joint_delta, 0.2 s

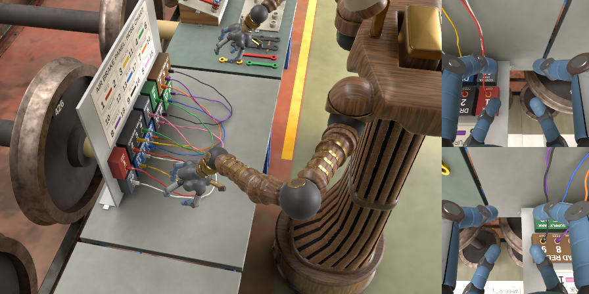R joints 80 105 -109 129 55 -46 22, 651 -421 269, 57 0 -82, 58 71 40, 79, tips 0 -49 179, 49 0 179, 0 49 179, -49 0 179. L joints 79 108 -111 129 55 -43 24, 650 419 269, 57 0 -82, -58 71 -41, 79, tips 0 49 179, 49 0 179, 0 -49 178, -49 0 179. Torso joints 440. Base. Camera 221 1337 1705, 17 -62 -77, -98 -22 -4

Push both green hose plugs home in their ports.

R498499499498500500499501t500499500i501500500m500500500r500500500 L500500500500500500500501t500500500i500500500m500500500r500500500 B500500500
